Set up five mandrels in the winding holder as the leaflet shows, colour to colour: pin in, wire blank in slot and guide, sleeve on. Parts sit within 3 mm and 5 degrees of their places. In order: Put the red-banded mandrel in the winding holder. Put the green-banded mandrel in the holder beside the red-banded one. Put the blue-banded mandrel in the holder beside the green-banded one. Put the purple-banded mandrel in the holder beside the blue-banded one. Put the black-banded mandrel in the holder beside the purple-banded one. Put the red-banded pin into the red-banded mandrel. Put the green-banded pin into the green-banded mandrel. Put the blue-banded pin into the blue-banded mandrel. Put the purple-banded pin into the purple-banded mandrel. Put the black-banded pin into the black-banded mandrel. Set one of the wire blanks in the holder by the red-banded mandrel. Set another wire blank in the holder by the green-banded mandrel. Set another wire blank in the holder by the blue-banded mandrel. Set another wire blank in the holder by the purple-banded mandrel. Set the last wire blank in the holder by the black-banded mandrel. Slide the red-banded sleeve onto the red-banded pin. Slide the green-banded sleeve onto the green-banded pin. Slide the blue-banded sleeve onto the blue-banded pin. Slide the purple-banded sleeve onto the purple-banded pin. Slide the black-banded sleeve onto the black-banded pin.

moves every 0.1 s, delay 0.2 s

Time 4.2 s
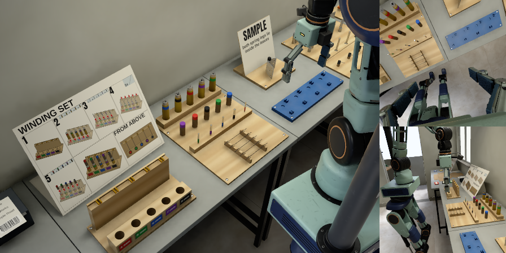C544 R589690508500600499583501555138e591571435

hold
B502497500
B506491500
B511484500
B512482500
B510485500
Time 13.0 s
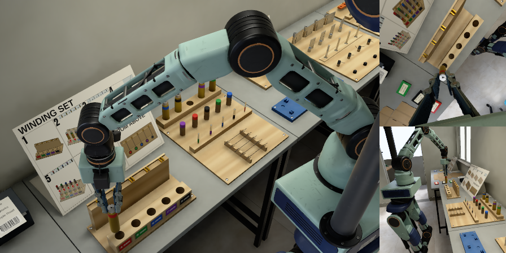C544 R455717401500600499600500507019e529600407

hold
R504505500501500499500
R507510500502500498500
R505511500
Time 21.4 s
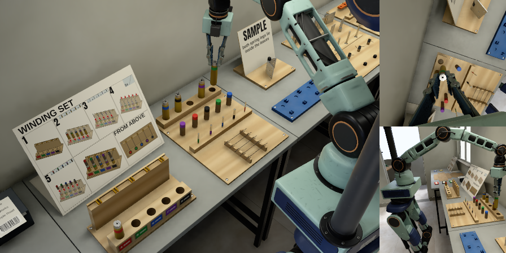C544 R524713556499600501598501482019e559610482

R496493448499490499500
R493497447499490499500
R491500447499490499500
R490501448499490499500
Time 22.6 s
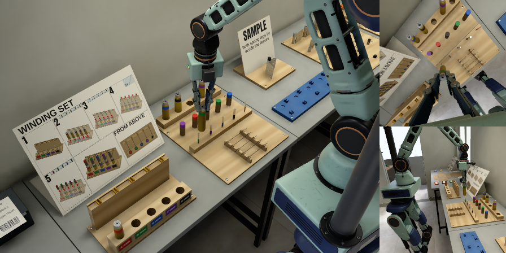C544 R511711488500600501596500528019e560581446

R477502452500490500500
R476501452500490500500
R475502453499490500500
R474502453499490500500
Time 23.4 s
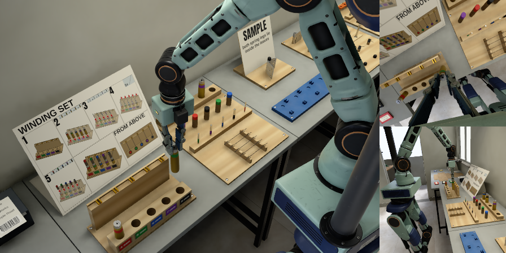C544 R489713446500600501583499557019e551582431

R471502455500490500500
R471502455500490501500
R471503457499490501500
R471506459499491501500
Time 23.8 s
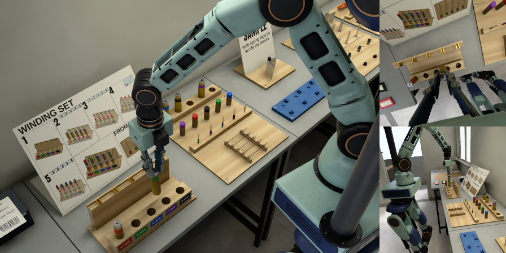C544 R477714426500600501573499569019e543586425

R476510467500494500500
R485513479
R493511490
R498505498
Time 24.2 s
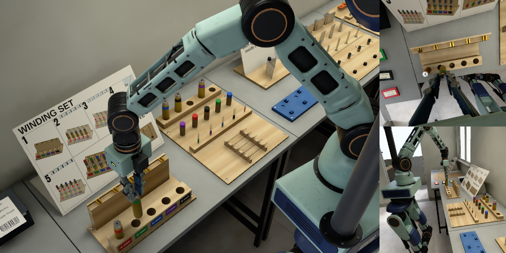C544 R467718411501600501566499575019e535593419

hold
R500500500
hold
R500501500
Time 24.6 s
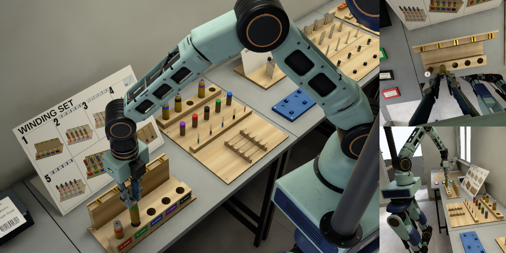C544 R466720411500600500566500575019e534594419

R501503500500499501500
R501506500
R500507500
R500511500
R500516500
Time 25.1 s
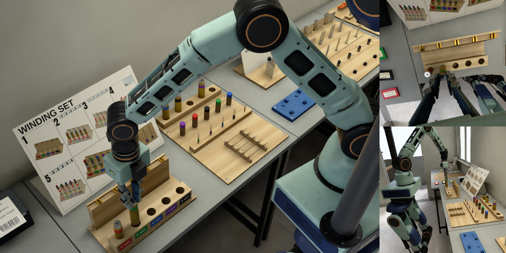C544 R467722411499600500565500576019e533595419

R500519500
R500520500
R500517500
R500511500
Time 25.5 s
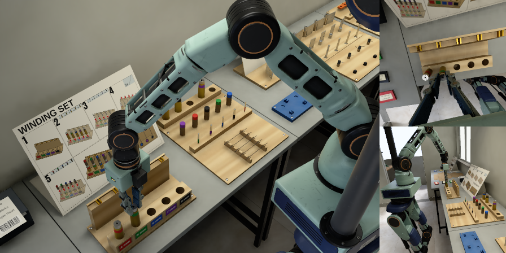C544 R467730410499600500566500576019e530599419

R500505500
hold
R501500500
hold
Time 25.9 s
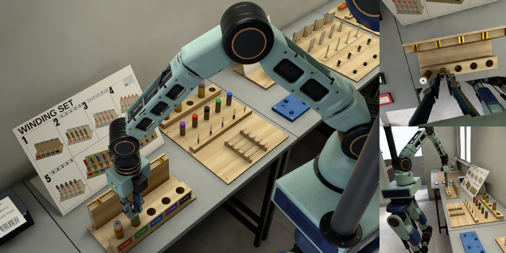C544 R466733410499600500566500576019e528600419

R500500500
R499500500499500500517
hold
hold
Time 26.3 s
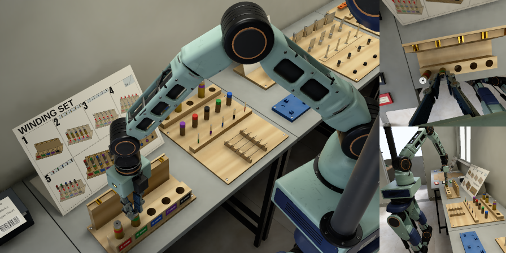C544 R467733410499600500566501576020e528600419

hold
hold
hold
R501494500
R501483500
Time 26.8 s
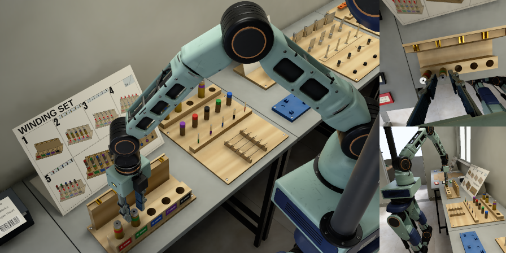C544 R466733410499600499566501576036e528600419

R505475507
R513473518500501500500
R520479530
R525489539500501499500
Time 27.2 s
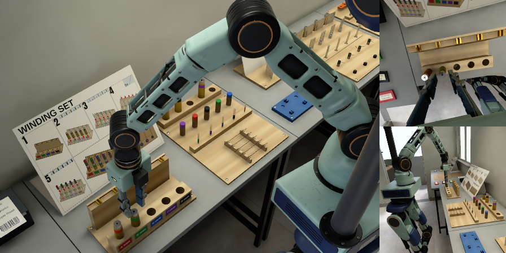C544 R468725413499600500566501575036e534594421

R526497544500501499500
R525500544500501499500
R525500546
R523500547501501499500
